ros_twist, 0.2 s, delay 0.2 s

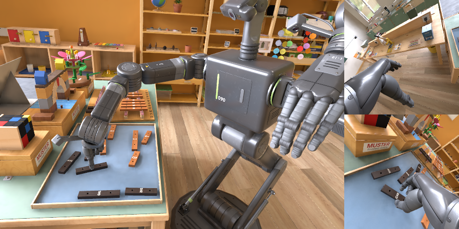R 578 -228 44, -1 0 -100, -26 -97 0, 17, tips 15 24 125, 15 70 126, 6 44 74, -10 40 66, -21 39 59. L 416 343 402, 0 0 -100, -100 0 0, 96, tips 15 12 123, 21 -106 124, 4 -106 125, -13 -107 122, -28 -104 102. Base. Camera 805 450 586, -60 -67 -44, -76 65 7

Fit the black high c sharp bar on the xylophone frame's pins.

right_twist: {linear: {x: -0.005, y: -0.006, z: 0.000}, angular: {x: 0.00, y: 0.00, z: 0.00}}
right_gripper: {position: 0.017}
right_thumb: {thumb_x: 0.000, thumb_y: 0.000, thumb_z: 0.000}
right_index: {index_x: 0.000, index_y: 0.000, index_z: 0.000}
right_middle: {middle_x: 0.000, middle_y: 0.000, middle_z: 0.000}
right_ring: {ring_x: 0.000, ring_y: 0.000, ring_z: 0.000}
right_little: {little_x: 0.000, little_y: 0.000, little_z: 0.000}
left_twist: {linear: {x: 0.000, y: 0.000, z: 0.000}, angular: {x: 0.00, y: 0.00, z: 0.00}}
left_gripper: {position: 0.096}
left_thumb: {thumb_x: 0.000, thumb_y: 0.000, thumb_z: 0.000}
left_index: {index_x: 0.000, index_y: 0.000, index_z: 0.000}
left_middle: {middle_x: 0.000, middle_y: 0.000, middle_z: 0.000}
left_ring: {ring_x: 0.000, ring_y: 0.000, ring_z: 0.000}
left_little: {little_x: 0.000, little_y: 0.000, little_z: 0.000}
cmd_vel: {linear: {x: 0.000, y: 0.000}, angular: {z: 0.00}}
